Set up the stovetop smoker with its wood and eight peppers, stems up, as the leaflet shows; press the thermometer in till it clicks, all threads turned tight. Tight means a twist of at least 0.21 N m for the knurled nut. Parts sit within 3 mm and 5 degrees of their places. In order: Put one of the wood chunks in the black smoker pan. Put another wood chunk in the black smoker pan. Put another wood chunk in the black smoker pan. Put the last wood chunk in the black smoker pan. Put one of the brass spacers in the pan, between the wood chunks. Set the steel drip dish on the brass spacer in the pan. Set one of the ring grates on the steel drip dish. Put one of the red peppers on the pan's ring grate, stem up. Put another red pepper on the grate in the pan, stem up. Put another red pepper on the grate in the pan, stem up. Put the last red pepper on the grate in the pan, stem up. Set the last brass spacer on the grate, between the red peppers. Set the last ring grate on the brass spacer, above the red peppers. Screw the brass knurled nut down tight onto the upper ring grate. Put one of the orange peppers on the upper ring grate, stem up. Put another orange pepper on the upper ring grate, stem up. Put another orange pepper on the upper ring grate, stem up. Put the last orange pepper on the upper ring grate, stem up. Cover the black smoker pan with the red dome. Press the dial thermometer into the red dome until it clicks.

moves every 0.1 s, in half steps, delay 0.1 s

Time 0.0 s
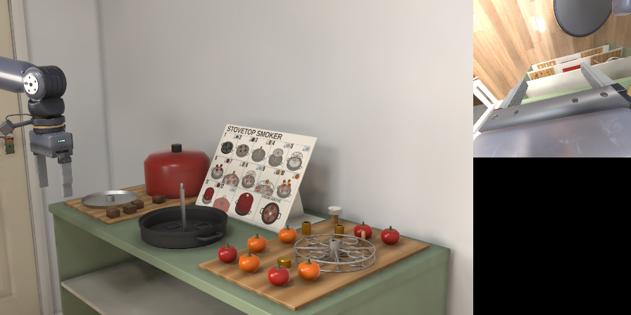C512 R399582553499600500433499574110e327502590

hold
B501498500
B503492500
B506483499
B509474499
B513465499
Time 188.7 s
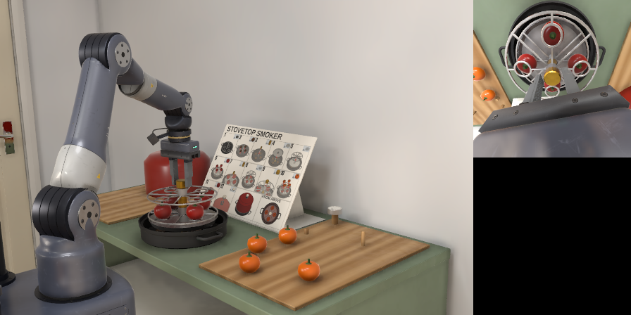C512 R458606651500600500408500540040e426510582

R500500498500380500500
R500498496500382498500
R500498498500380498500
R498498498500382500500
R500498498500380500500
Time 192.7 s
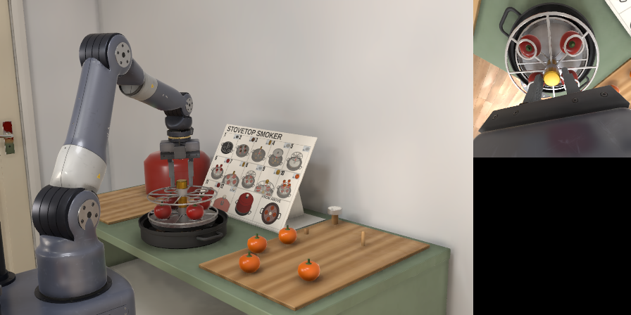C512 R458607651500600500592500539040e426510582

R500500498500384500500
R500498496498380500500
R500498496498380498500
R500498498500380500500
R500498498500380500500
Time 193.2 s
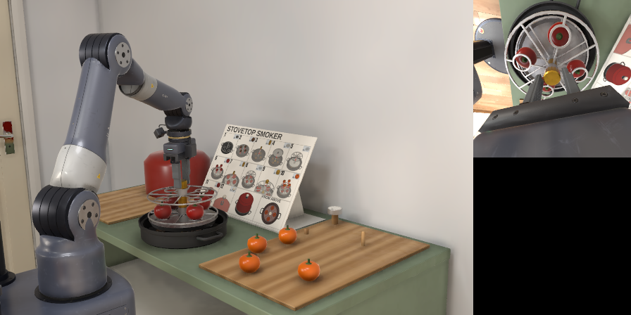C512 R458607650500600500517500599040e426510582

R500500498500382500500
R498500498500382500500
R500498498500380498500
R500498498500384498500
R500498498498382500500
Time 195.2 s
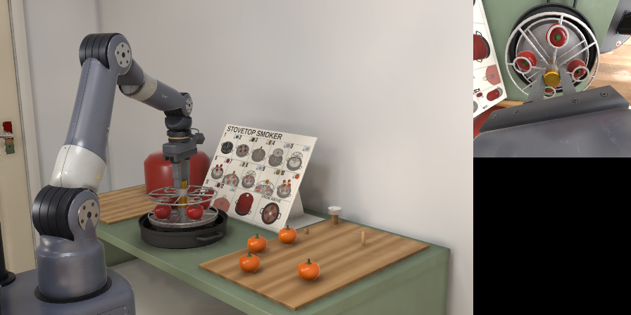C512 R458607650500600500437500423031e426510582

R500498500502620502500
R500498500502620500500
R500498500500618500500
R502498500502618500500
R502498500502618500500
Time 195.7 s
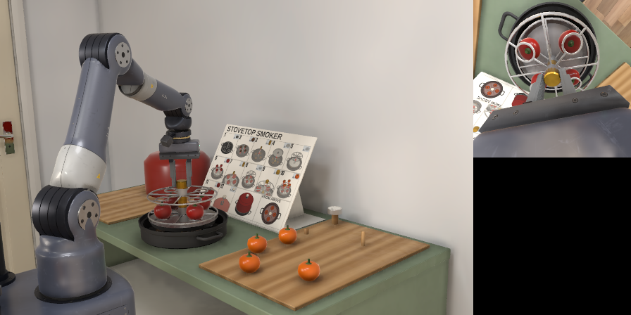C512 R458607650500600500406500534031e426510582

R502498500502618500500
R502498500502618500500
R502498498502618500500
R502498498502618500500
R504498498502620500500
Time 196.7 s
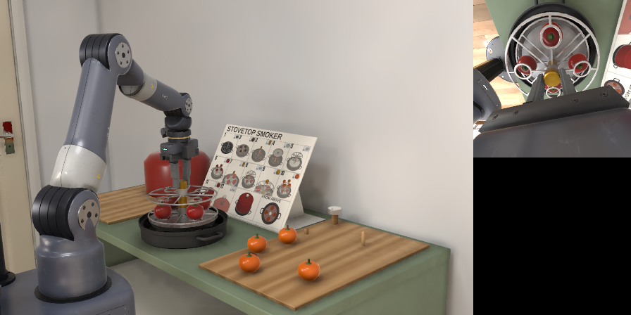C512 R458607651500600500584501554031e426510583

R502498496502614500500
R502498496500596500500
R502498496500570500500
R502498496500536500500
R502498496500512500500
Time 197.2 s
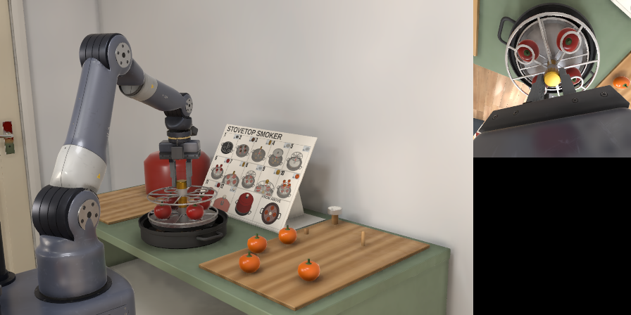C512 R458607651500600500599500483031e426510582

hold
hold
R500498496500476500510
R500498496500450500509
R500498496500420498500
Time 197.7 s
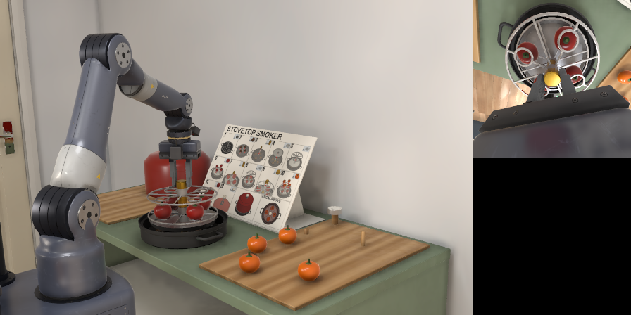C512 R458607651500600500600500493036e426510582

R500498496500400498500
R500498498500392500500
R500500498500390500500
R500500498500388500500
R500498498498390498500
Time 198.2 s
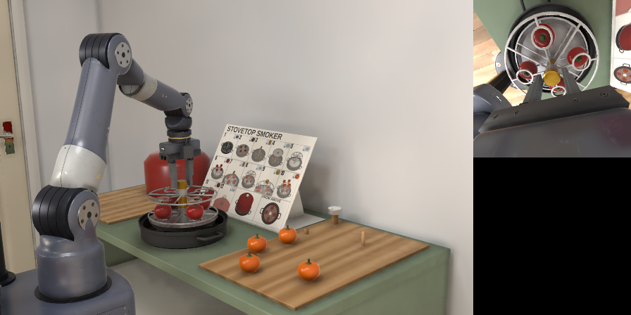C512 R458607651500600500555500583040e426510582

R500498498498390498500
R500498498500388500500
R500500496500390500500
R500500496500388500500
R500498498500388500500
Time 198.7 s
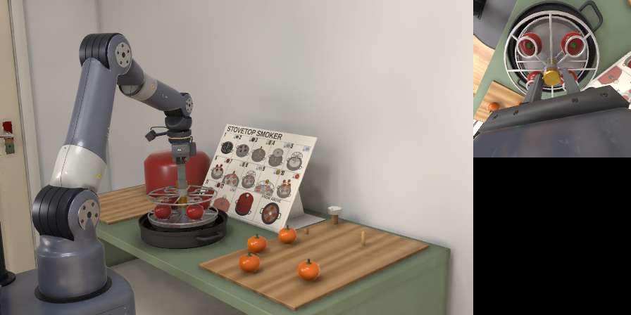C512 R458607650500600500457500590040e426510582

R500498498500390500500
R500498498500390498500
R500498498498390498500
R500498498498388498500
R500500498500390500500
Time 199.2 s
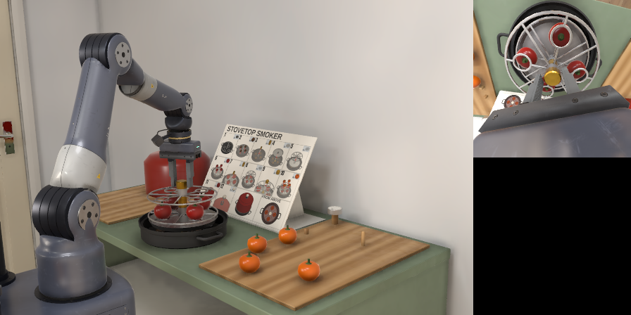C512 R458607651500600500400500509040e426510582

R500500498500388500500
R500498498500388500500
R500498498500390498500
R500498498500390498500
R498498498500388500500
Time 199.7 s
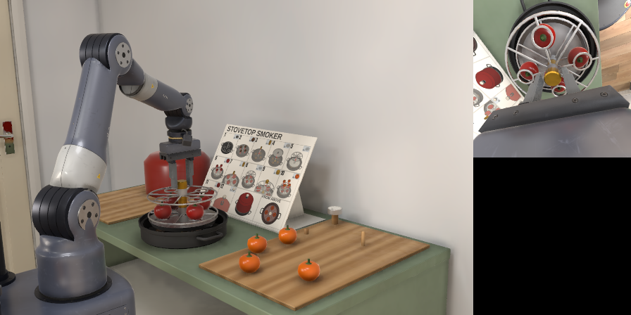C512 R458607651500600500435500424040e426510582

R500498498500390500500
R500500496500390498500
R500500498500396498500
R500498498500414500500
R500498498500436500500
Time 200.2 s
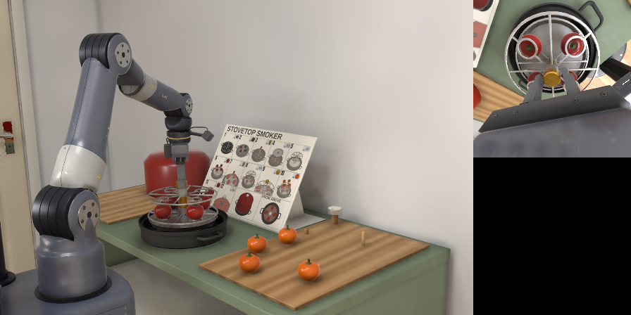C512 R458607651500600500529500404040e426510582

R500498498500466500500
hold
hold
hold
R500500498500500500480
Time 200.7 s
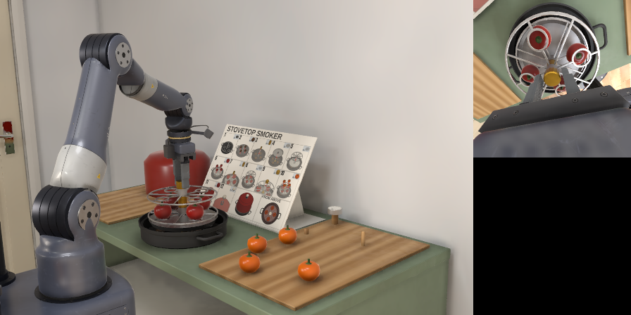C512 R458607651500600500549500413040e426510582

hold
hold
R500498496
hold
hold
R500498496500514500500
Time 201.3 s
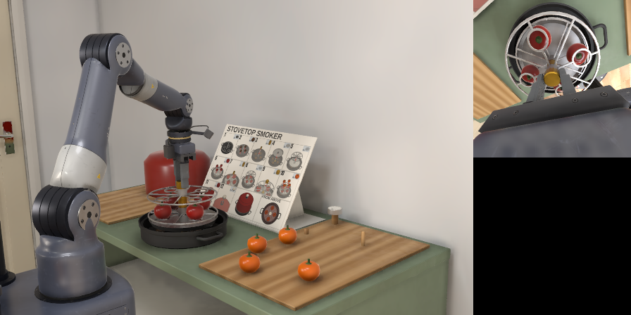C512 R458607651500600500548500412031e426510582

R500498496500536500500
R500498496500566500500
R500498496500596500500
R500498498500610500500
R500498498502616500500
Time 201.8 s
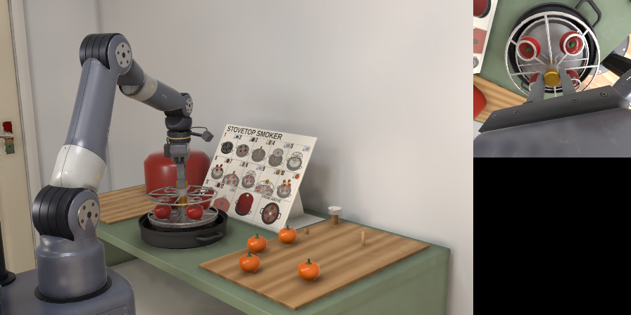C512 R458607650500600500472500404031e426510582

R500498498502620500500
R500498498502616500500
R500498498502620500500
R500498498502618500500
R500498498502616500500
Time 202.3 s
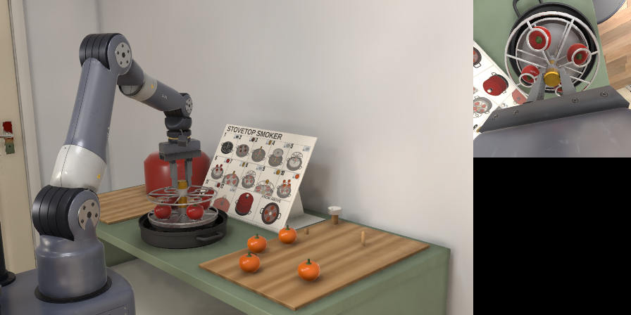C512 R458607650500600500404500472031e426510582

R500498500502616500500
R502498500502618500500
R502498500502620500500
R502498498502618500500
R502498498502616500500
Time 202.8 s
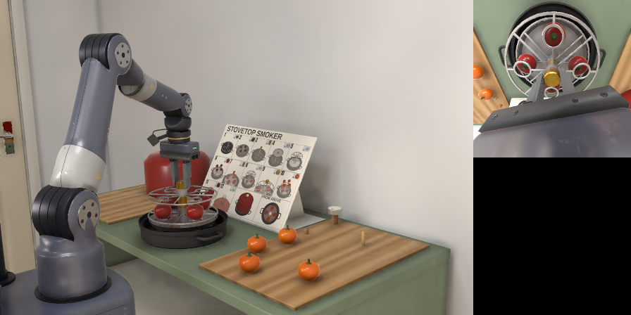C512 R458607650500600499440501580031e426510583

R502498498502616500500
R502498498502618500500
R502498498504604500500
R502498498504576500500
R502498498502554500500
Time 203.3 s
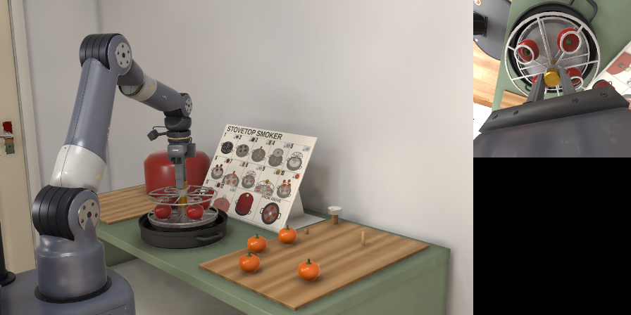C512 R458607651500600499520501598031e426510583

R502498498502550500500
R502498498502550500500
R502498496502550500500
R502498496502550498500
R502498496502548498500
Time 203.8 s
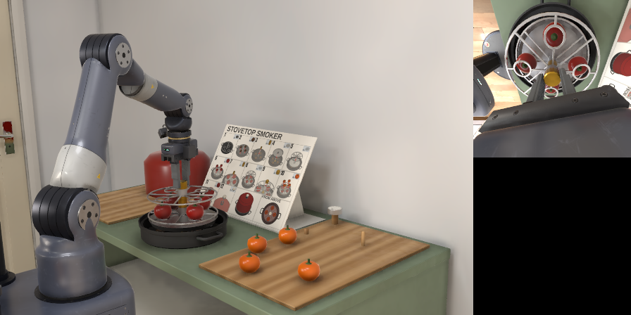C512 R458607651500600500565501576031e426510583

R502498496502542498500
R502498496502530500500
R502498496500522500500
R502498496500518500500
R502498496500518500500
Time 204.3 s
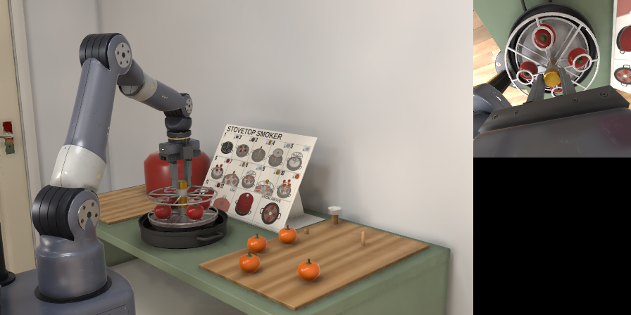C512 R458607651500600500580500560031e426510582

R502498496500518500500
R502498496500518500500
R500498498500518500500
R500498498500518500500
R500498498500518500500
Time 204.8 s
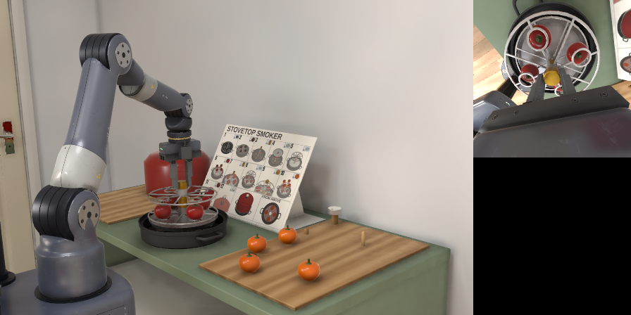C512 R458607650500600500589500546031e426510582

R502498498500518500500
R502498498500518498500
R500498500502526498500
R500498500502540500500
R500498498500492500500
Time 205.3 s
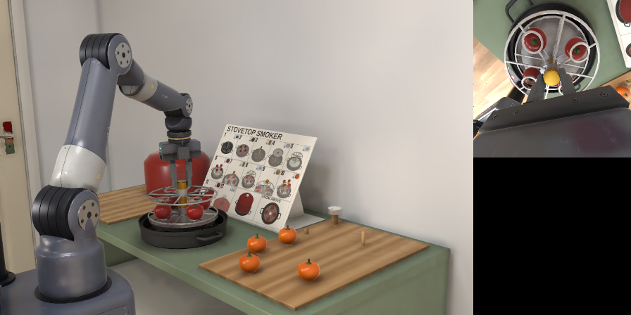C512 R458607650500600500596501527031e426510582

hold
hold
hold
hold
R500498496500498500513
hold
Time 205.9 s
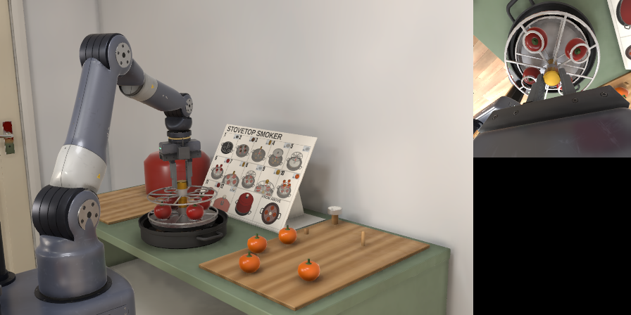C512 R458607650500600499593501537035e426510582

hold
R500500498
hold
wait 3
R500484498500500498500
R502466496
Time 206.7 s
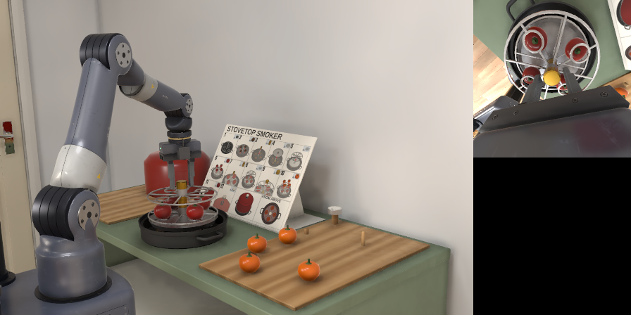C512 R458607650500600499593501537044e426510582

R509456491502498500500
R522456478506496503507
R550470454512496505500
R579486431517494508509
R594504418519492510500
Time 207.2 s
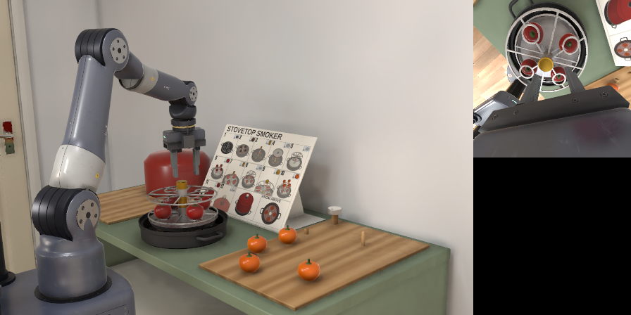C512 R469598642497600508591500541056e427506572

R596514414521490510506
R596522416521490508500
R596526416519490508504
R589530422517490510500
R587538426517492510506
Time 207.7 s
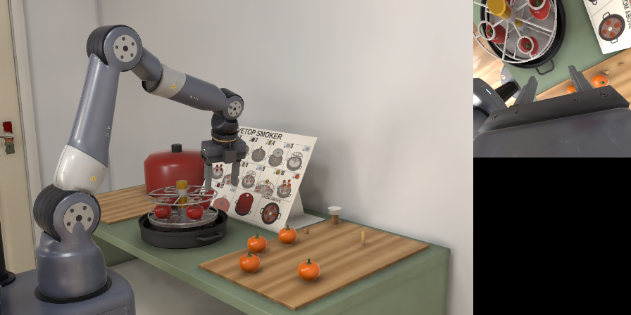C512 R494604619486596526587500549066e440508564

R576550435515492509500
R566562442513494507500
R546570460510496505500
R531574473506496503500
R515560487
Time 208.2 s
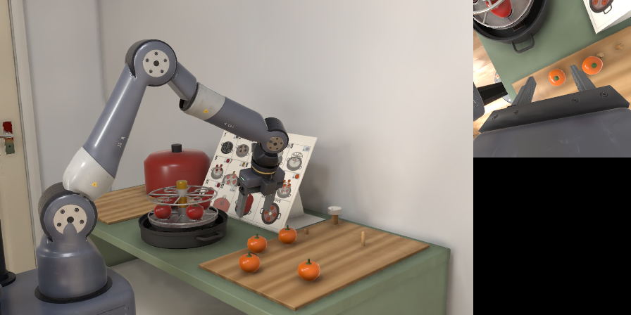C512 R509619607478591535585500553072e459517562

R505540494
R498520500
hold
hold
R498498498
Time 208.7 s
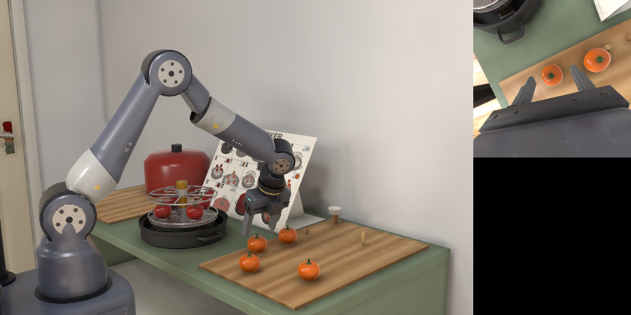C512 R510627606478591536585500553072e462520563

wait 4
R498498500
hold
R498498500
hold
hold
R492512501
R488526503502502500500
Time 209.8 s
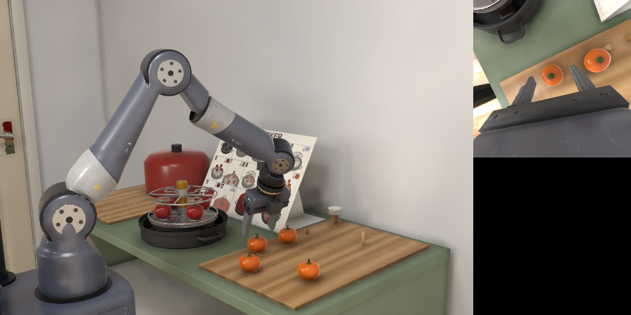C512 R509628607478591536585500553072e462520563

R490540501
R496544498
R500536498
R500526500
R498512500
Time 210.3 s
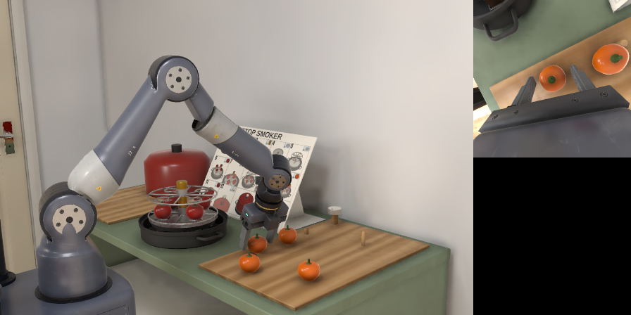C512 R509637607478590536585500553072e466524565

hold
hold
R498498498500500500473
hold
hold
hold
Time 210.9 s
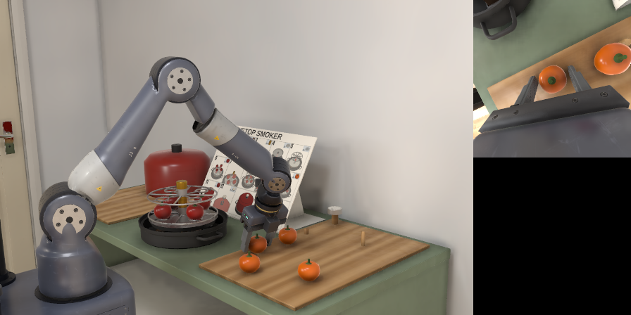C512 R508638607478590536585500553050e466524565

hold
hold
hold
R500500500500500500497
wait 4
R498486498
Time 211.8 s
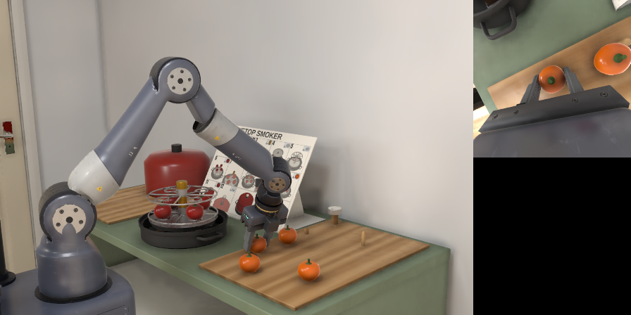C512 R508638607478590536585500553048e466524565

R496468500
R485444509
R470428523
R446422539
R427426554
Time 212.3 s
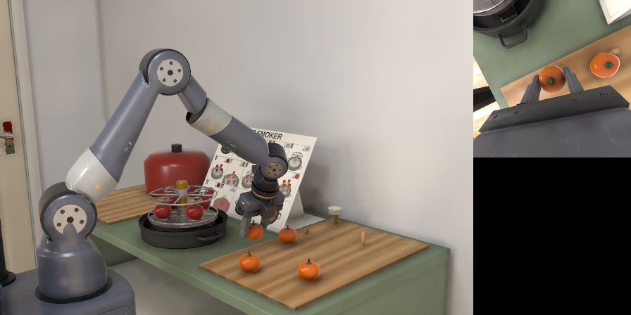C512 R502623612478591536585500553048e455515564

R418430563
R414432566
R414436564
R414440562
R418448561
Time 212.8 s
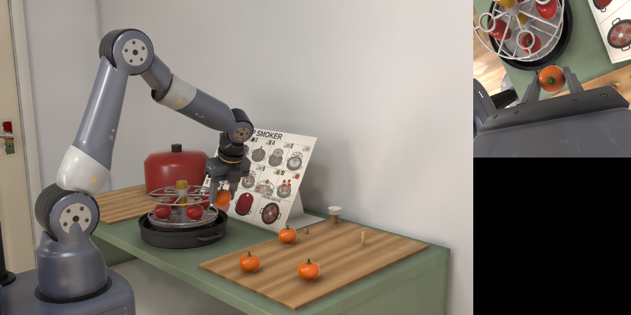C512 R479605629478591536585499552048e436506565

R427462556
R446490539
R470514523
R487526511
R496526502
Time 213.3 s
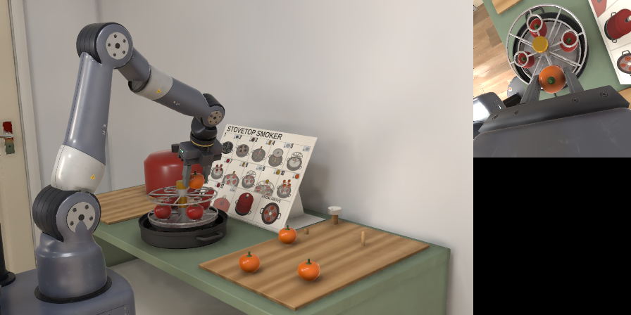C512 R467603639478591536585500553048e430505567

R500516498
R500506498
hold
hold
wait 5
R500508500
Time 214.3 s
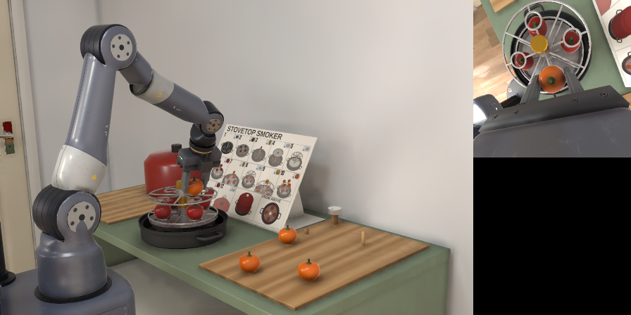C512 R467606639478591536585500553048e431506567

R498516500
R498518500
R498514500
R500508500
hold
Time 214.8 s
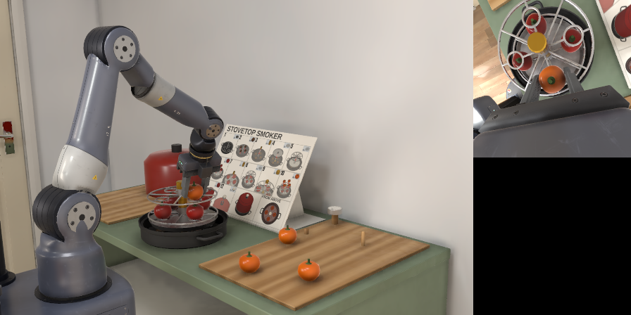C512 R467610639478591536585500553048e433507569

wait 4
R498500496
hold
R500498498
hold
hold
R500500498500500500514
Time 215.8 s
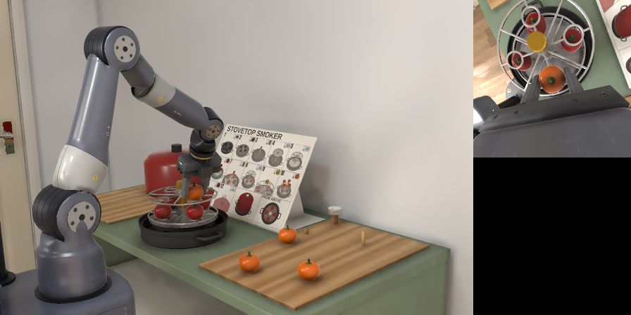C512 R467610639478591536585500553048e433507569

hold
hold
hold
hold
hold
R498484498
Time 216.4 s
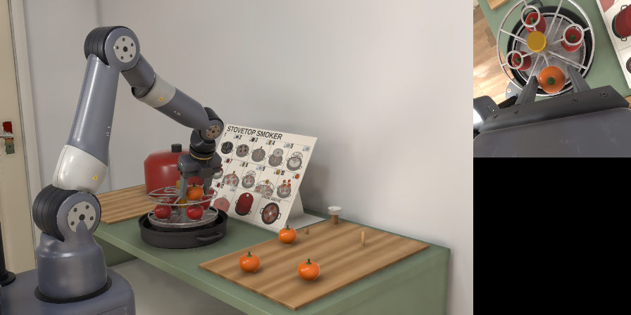C512 R467611639478591536585500553062e433507569

R500466496
R509456489
R520456476
R545468448
R572486420500500500506
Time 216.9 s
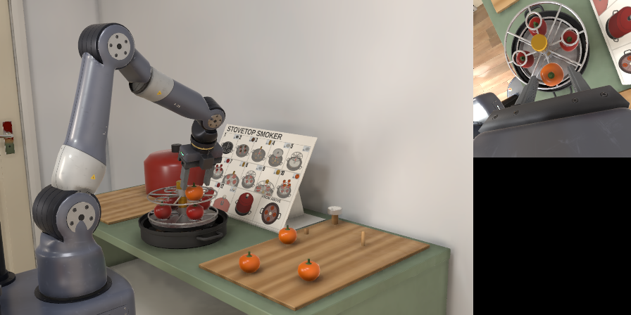C512 R470601635478591536585500553062e431505564

R585504405
R587516403
R587520401
R587520403
R587522403
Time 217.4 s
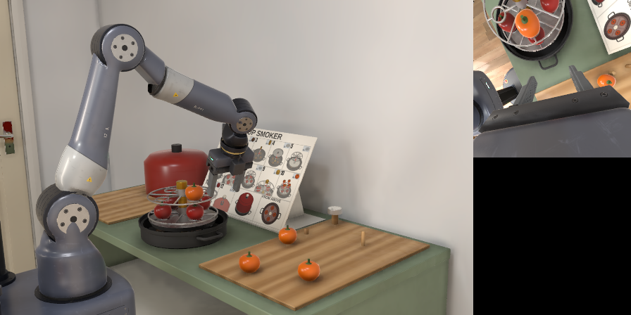C512 R495604608478590537585500553068e442507558

R587522403498500500504
R589522400
R585520405
R583522407
R581524407
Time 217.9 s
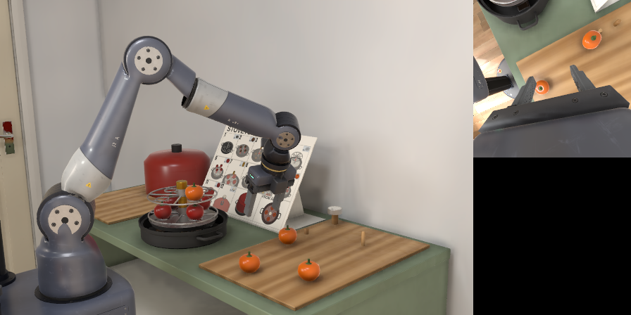C512 R517609584477590537585500553072e459515551

R578530413
R572538420
R558550435
R543558452
R522552474
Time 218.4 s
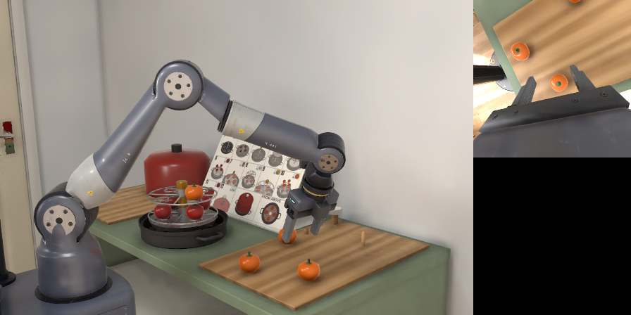C512 R536620563477590537585500553072e475529542

R507536491
R500518500
hold
hold
hold
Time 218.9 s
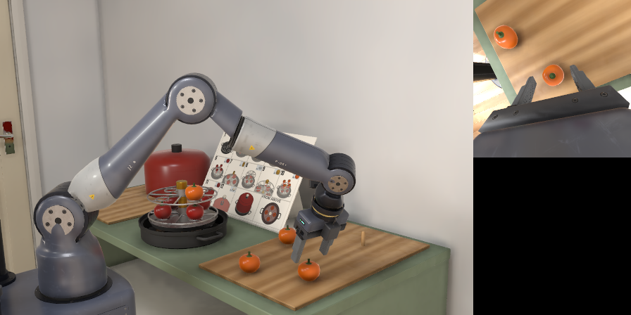C512 R538627561478590536585500553072e478532542

hold
hold
R496512502
R494526501
R494538501
R496540502
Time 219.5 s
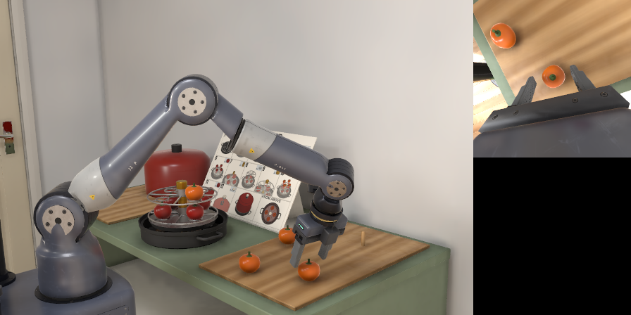C512 R537633562478590536585500553072e479533542

R498534500
R498524500
R498512500
hold
hold
